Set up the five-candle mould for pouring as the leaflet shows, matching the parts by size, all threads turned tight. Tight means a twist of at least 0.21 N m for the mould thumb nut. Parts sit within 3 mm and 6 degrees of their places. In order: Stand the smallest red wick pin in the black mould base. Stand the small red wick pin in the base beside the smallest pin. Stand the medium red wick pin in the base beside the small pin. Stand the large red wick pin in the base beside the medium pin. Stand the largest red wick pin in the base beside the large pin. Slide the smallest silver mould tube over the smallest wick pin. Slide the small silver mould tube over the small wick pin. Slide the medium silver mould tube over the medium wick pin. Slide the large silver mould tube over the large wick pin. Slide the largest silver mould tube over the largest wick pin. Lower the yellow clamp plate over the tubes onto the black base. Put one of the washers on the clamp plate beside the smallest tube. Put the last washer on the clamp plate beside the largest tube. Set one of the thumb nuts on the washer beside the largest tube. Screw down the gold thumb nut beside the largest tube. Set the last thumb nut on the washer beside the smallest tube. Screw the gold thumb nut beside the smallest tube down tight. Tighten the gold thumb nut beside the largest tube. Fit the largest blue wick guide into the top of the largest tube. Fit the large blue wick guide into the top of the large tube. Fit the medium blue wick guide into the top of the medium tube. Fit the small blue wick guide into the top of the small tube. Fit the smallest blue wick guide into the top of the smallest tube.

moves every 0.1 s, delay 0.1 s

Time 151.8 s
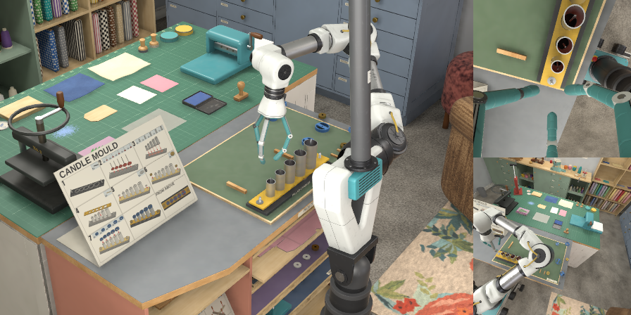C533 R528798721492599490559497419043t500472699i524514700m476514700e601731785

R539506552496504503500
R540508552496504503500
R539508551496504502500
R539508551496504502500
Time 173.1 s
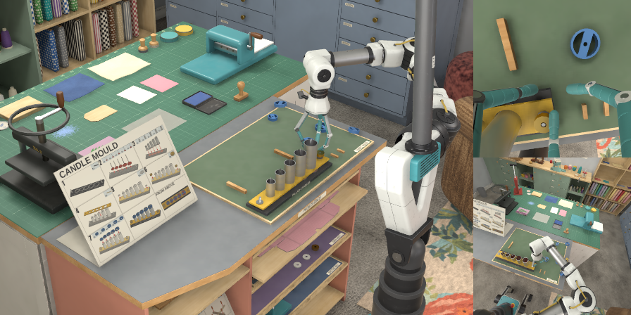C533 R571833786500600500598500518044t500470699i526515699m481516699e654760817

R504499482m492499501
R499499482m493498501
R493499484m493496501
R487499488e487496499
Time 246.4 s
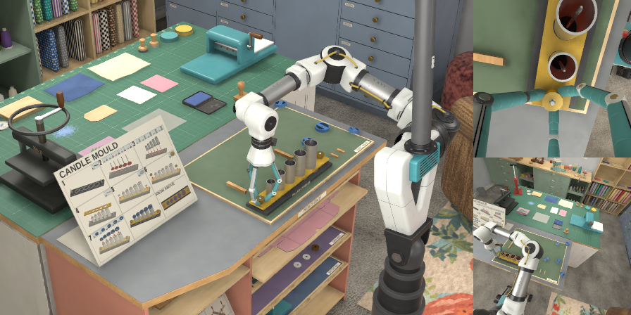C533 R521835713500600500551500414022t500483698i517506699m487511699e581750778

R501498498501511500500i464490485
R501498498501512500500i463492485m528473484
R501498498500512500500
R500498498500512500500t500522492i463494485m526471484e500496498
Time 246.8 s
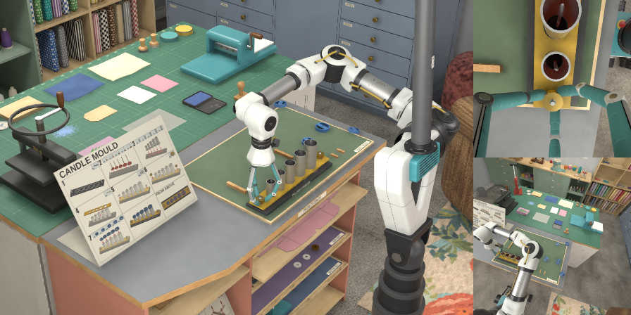C533 R521835713500600500539500408022t500484698i517504699m488512699e581749778

R500498498500512500500i462496485m526470484
R500498498500512500500i462497485m525468484
R500499498500512500500i461498485m524467484
R500499498500512500500i461500485m524466484
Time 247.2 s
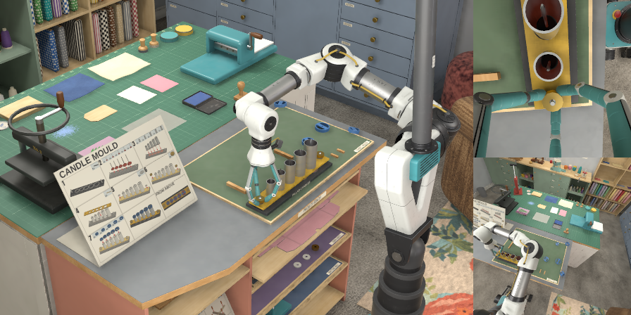C533 R522835713500600500526500403022t500484698i517503699m488513699e581748777

R500498498500513500500
R500498498500513500500i460501485m523465483
R500499498500513500500
R500499498500512500500t501522492i460503485m523463483
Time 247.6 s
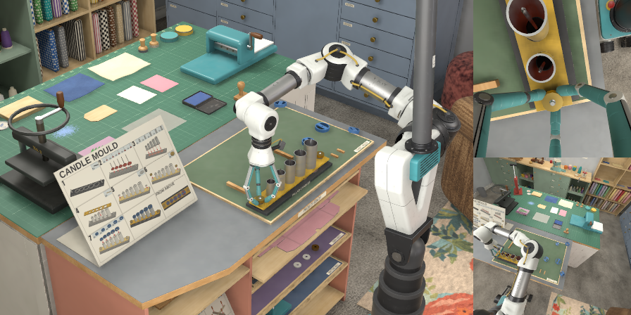C533 R522835713500600500512500401022t500484698i517504699m488513699e581747777

R500498498501512500500
R500498498500512500500t501522492i460504485m522462483
R499498498500509500500
hold
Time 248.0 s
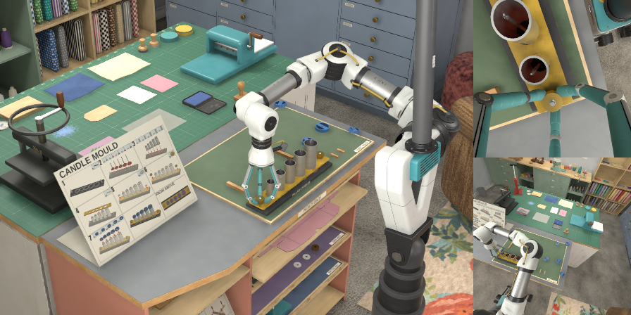C533 R522835713500600500499500400022t500484698i517504699m487513699e581746777

hold
hold
Rt501511497i480498494m515483493
Rt500501500i500500501m500500501
Rt500499500i500501500m499500500
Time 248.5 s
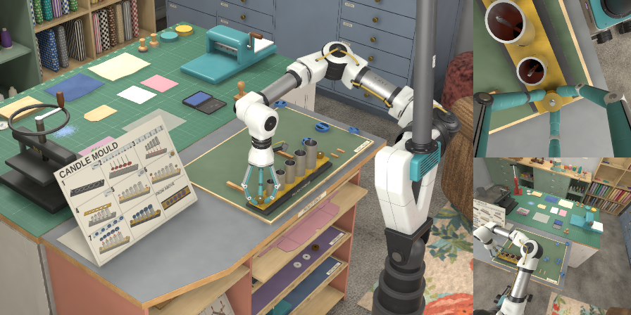C533 R522835713500600500496500400022t500483698i517504699m487513699e581746777

R500497498t500499500i500502500m497500500
R500486498500498500500t500499499i500503499
R501471499500494500500t500498499i500503499m497501499
R502458501501487500500t500494501i504506500m494502500
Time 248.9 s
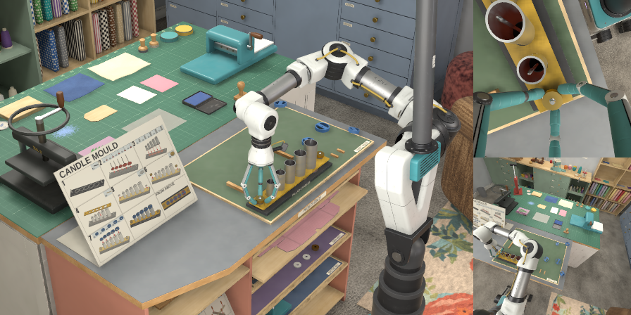C533 R521834712500600499496500400028t500480698i520505699m485514700e581746776

R505454505501482500500i504506500m494500500
R510455510500479500500m495499500
R515459518500478500500i500502500
R522467525500477500500t500499500m499499500
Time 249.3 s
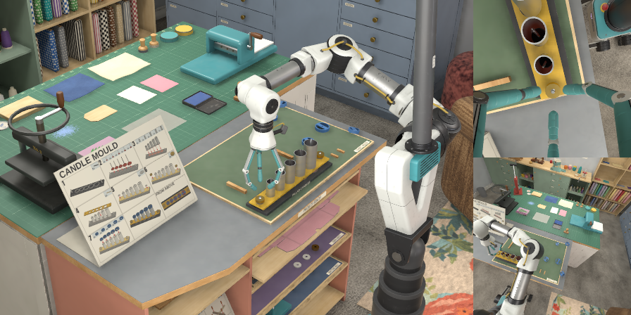C533 R523819714500600500514500401039t500475699i523512699m478514699e585740778

R526474530500477500500
R529483534500477499500
R531489536501477499500i500501500
R531494537501477499500
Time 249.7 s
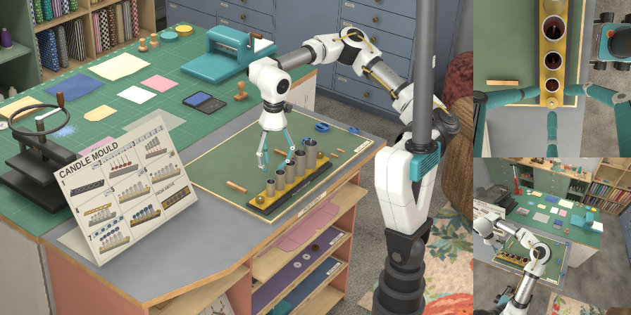C533 R531809724499600499541500409040t500474699i523512699m477513699e595738787

R532495537501477500500
R531495537500478500500
R532495537500478499500
R531494536500478499500e539510525
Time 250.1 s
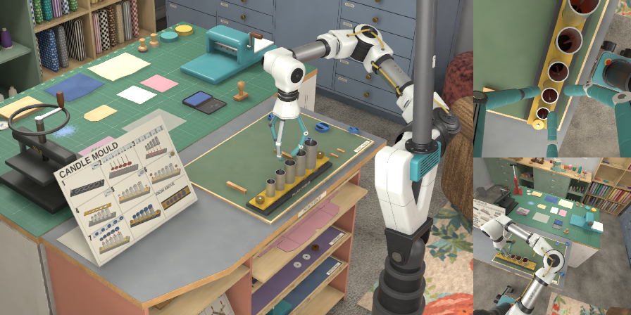C533 R542808738499600500564500423040t500474699i523513699m477513699e608740798

R531495536501477499500e541508523
R531495537501477500500
R532494537501477500500
R532494537500478499500
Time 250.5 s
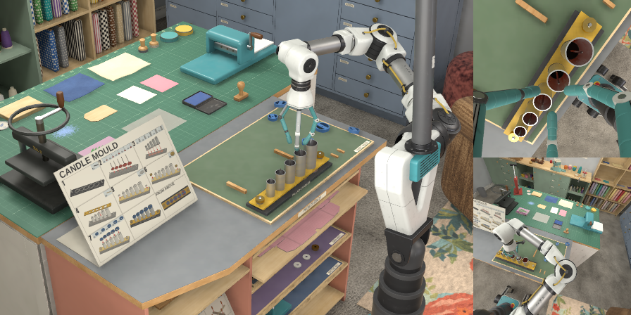C533 R553806751500600500583500444040t500474699i523513699m477513699e622743806

R531495537500478499500
R531499536500477499500
R530503536501477500500
R529512533501477500500
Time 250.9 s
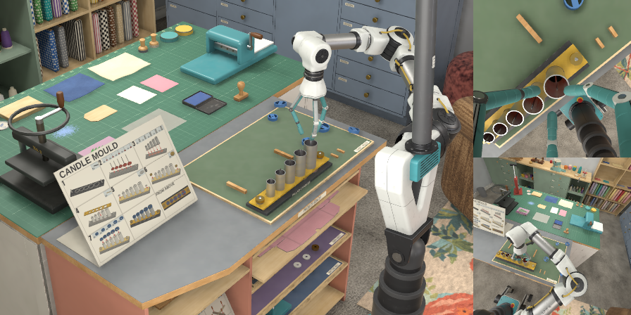C533 R564805764500600499595500468040t500474699i523513699m477513699e637749812

R525523528501478500500e539520509
R518535520500478499500
R511541512500477499500
R506546505500477499500
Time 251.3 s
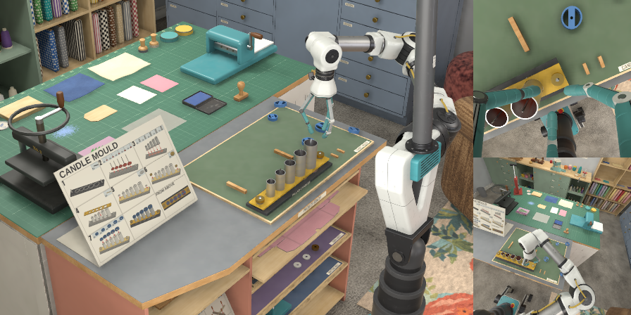C533 R573812775500600500600500495040t500474699i523513699m477513699e650755816

R502547502501478500500
R501545499501484501500
R500539498500490501500
R500525498
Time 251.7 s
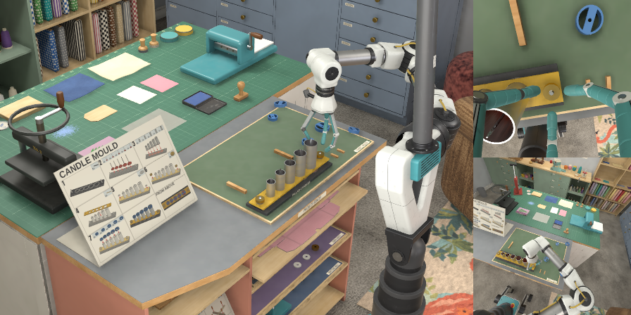C533 R575828777500600500598500520040t500474699i523513699m477513699e653764817

R500511499500498500500
hold
hold
hold
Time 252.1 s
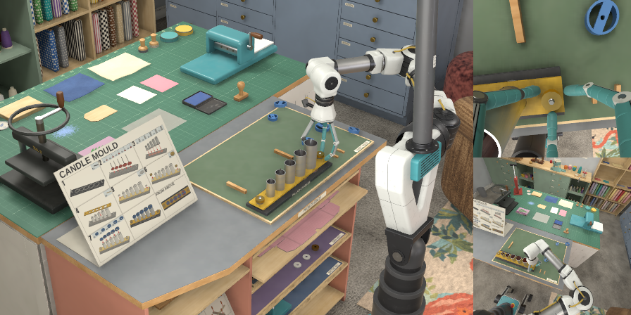C533 R575835777500600500597500525040t500474699i523513699m477513699e653767818

Rt500504500i497498500m504498500
hold
R499499498t500504500i497498500m504498500
Rt500504500i497498500m504498500
Rt500504500i497498500m504498500
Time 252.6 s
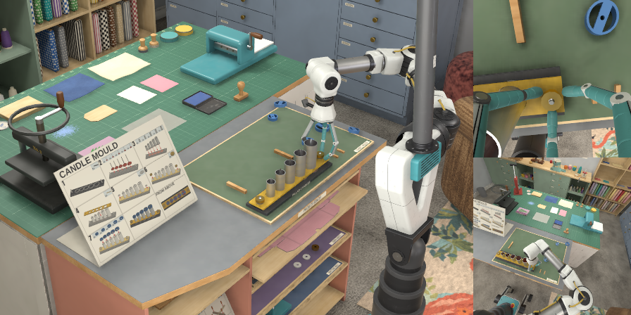C533 R575835777500600500597500525032t500478699i520511699m481511699e653767818

R500499499500501500500t500504500i497498500m504497500
R500499499500507500500t500499500i501501500m499500500
R500499499500513500500t500508498i489494497m511493496e504497500
R500499499500518500500t500519493i477487491m524486490
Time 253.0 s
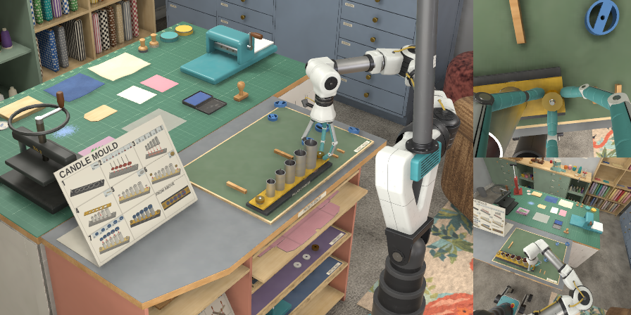C533 R574835777500600500597500522027t500480699i518510699m483510700e653767818

R500498499501519500500i477487491
R500498498501520500500i478489491m522485490
R500498499501519500500t500518493i476488490m522482489
R501498499500520500500t500521492i472487488m524479487
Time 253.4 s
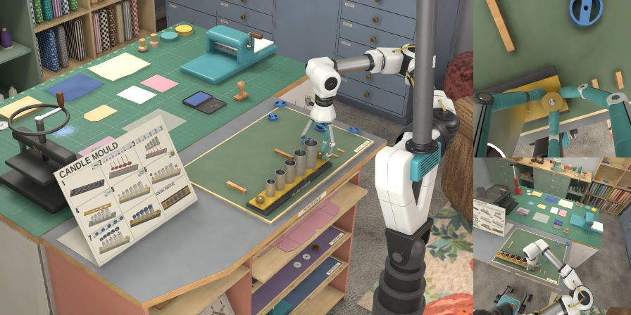C533 R574835777500600500600500501023t500483698i517508699m487512699e653766818

R501498500500520500500t500523491i468487486m525476486
R500498500500520500500t500524491i466488486m525475486
R500498500500520500500i466490486m523473486
R501498500500520500500i465491486m521471486
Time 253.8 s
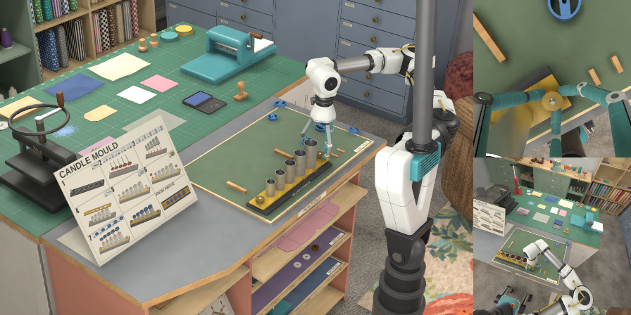C533 R574835777500600500598500478023t500483698i518505698m490513698e653766818

R501498500500520500500
R501498500501521500500i464493486m520469486
R501498500501520500500i464494486m519468486
R501498500501514500500
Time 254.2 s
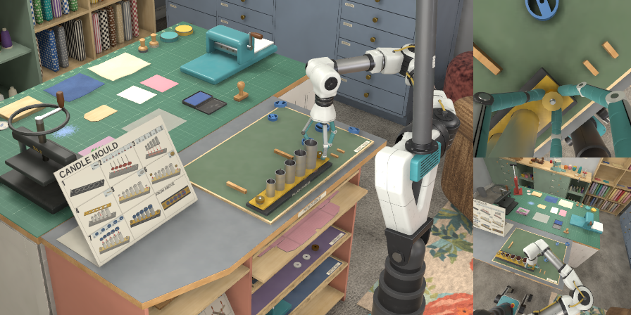C533 R574835777500600500590500456023t500483698i518505698m490514698e653766818

Rm519466486
R501498500500503500500
hold
Rt501524491m519466485
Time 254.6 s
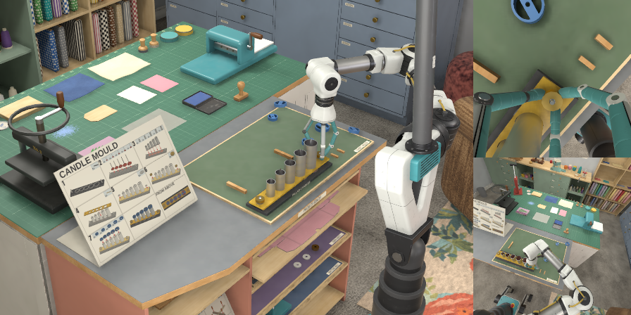C533 R574835777500600500584500446022t500482698i516508698m489512699e653766818

Rt501518494i476492491m519478490
Rt500506498i492497497m505491497
R499498499t500499500i503498500m502502500
Ri503499500m501502500
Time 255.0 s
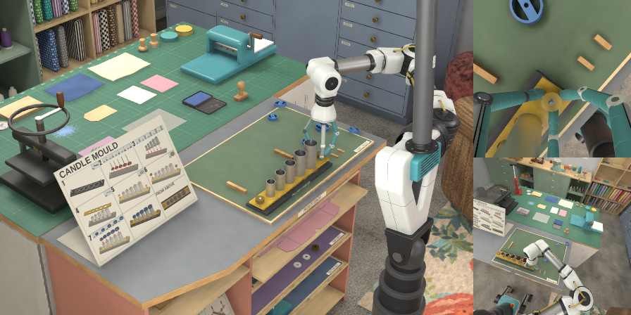C533 R575835777500600500584500445023t500482698i514510698m486511699e653766818

R500498499500497500500t500499500i503500500m500502500e503498500
R500499499500477500500t500498500i502500500m499501499e503499500
R500499498500455500500t500496500i503501500m498501499
R500499498500439500500t500498500
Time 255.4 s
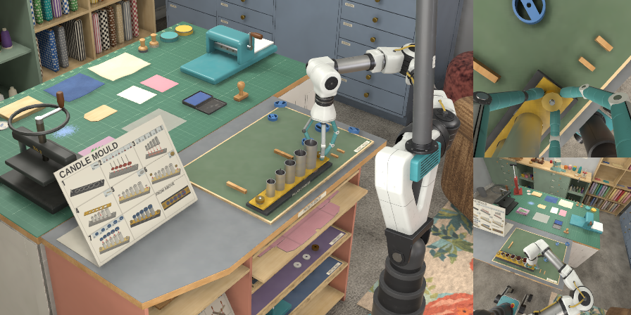C533 R574835777500600500587500451028t500480698i518510698m485514699e653765818

R500499498500437500500m497501500
R500499499500454500500t500499501i501501501m496500501
Rt500498501i501501501m496499501
Ri501501501m497498501
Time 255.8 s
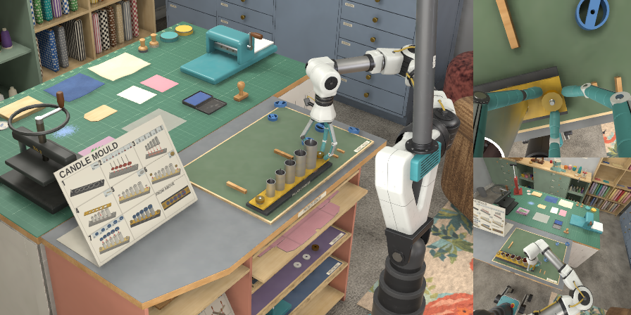C533 R574835777500600500598500518034t500477699i520511699m482515699e653767818

Rt500499500i501501500m498499500
hold
Rt500503500i497499500m503498500
Rt500505500i496498500m504497500
Ri496498500m504497500
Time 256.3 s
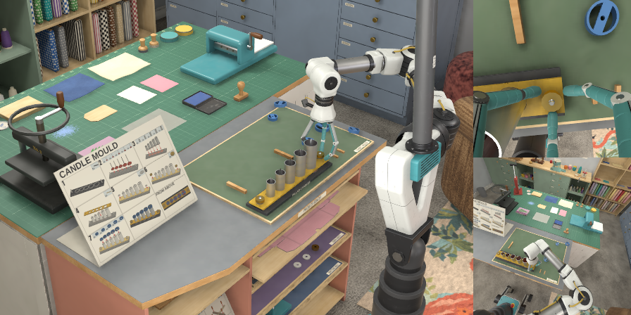C533 R574835777500600500597500524036t500476699i521512699m479513700e653767818

Rt500505500i496498500m504497500
Rt500505500i496498500m504497500
Rt500499500i496497500m500499500
Rt500505498i493496498m507495497
R500499498500505500500t500516495i482489493m520488492e503497500
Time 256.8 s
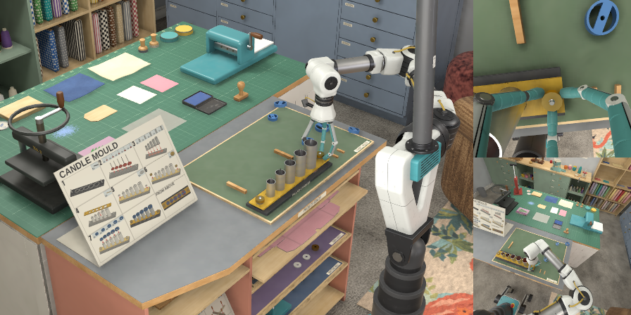C533 R575835777500600500597500524027t500480700i516509700m483510700e653767818

R500499498500510500500t500520493i477487490m525486490
R500498498501514500500m523486490
R500498499501515500500m521484491
R500498499500515500500t500520493i473486488m523481489
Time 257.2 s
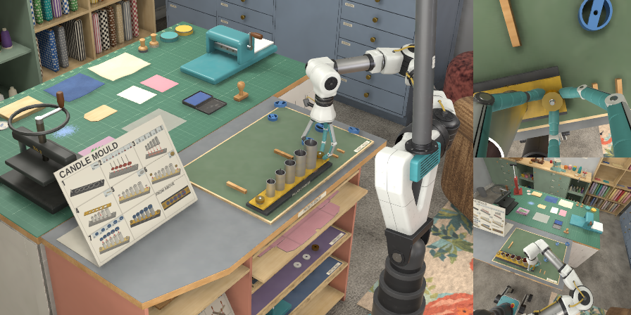C533 R574835777500600500599500513023t500483699i516508699m486512699e653766818

R500498499500515500500t500523491i470485486m525478487
R500498500500516500500t500526490i466484484m527476485
R500498500500516500500t500525490i465486484m526475485
R500498500500516500500m525474485
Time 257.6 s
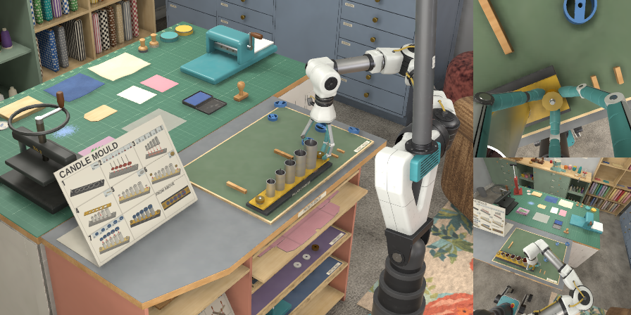C533 R574835777500600500600500495023t500483699i517507699m488512699e653766818

R500498500500516500500
R500498499501516500500i465486484m525473486
R500498499501516500500
R500498499501516500500i465487484m524472485
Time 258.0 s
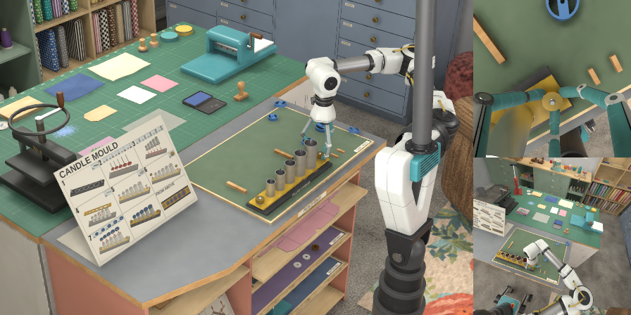C533 R574835777500600500597499477022t500483698i516507699m487512699e653766818

R500498500500516500500
R500498499500516500500
R500498499500516500500
R500498499500516500500i465487484m524471485e504498500
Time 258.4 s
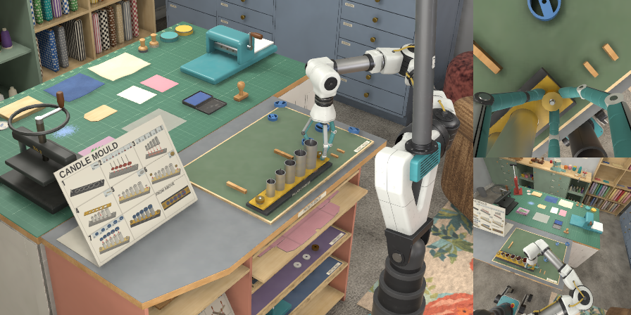C533 R574835777501600500591499459022t500482698i516508699m487511699e653766818

R501498499500515500500
hold
R501498499501506500500m523470485
R500498499
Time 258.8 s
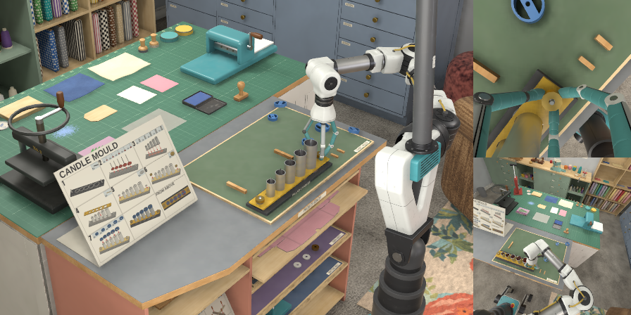C533 R575835777500600499584499446022t500482698i516508699m487511699e653765818

hold
hold
R500498499500500500500t500519493i473490489m521482490
Rt500507498i491497497m507492497
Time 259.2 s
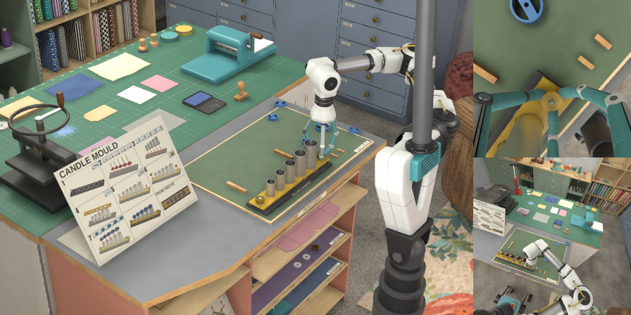C533 R575835777501600500584500445022t500482698i516508699m485509699e653765818

R501498499t500499500i500499500m502505500
R501498499500497500500t500498500i501500500m501505500
R501498499500478500500t500497500m501505500
R501499499500456500500t500497500i501501500m500504500
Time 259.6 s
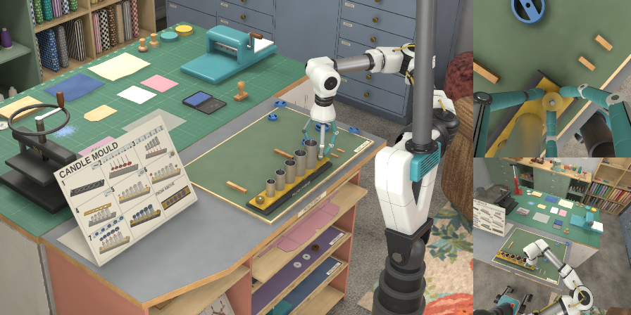C533 R574835777500600500585500448027t500480698i518509700m482510699e653765817

R500499499500439500500t500495501i504503500m497504500e504503501
R500499498500437501500t500497501m495502500
R500499498500454500500m496500500
R500499498500476500500t500499500i501501500
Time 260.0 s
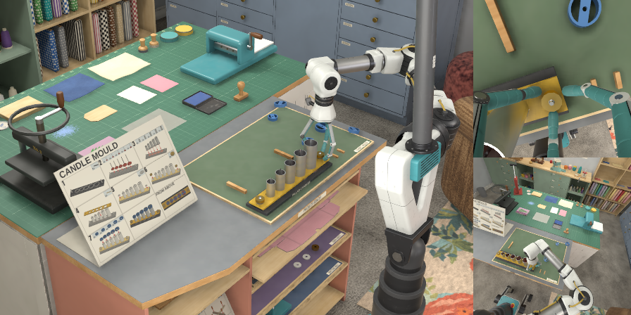C533 R575835777500600500599500512037t500476699i521512700m479514699e653766818

hold
hold
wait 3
Rt500505500i495498500m504497500
hold
